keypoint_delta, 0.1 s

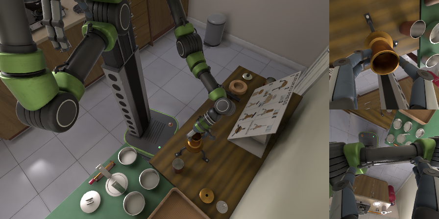R -243 274 449, 0 100 0, -24 0 -97, 126, tips 0 -75 146, 12 74 147, -12 74 147. L 131 857 401, -19 98 -6, -90 -19 -40, 52, tips 0 34 145, 12 -34 146, -12 -35 147. Base. Camera 1901, -3 83 56, 100 3 0

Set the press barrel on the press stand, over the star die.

R500500499 L501498497507502516488498495t500501500i500499500m500499500 B500500500
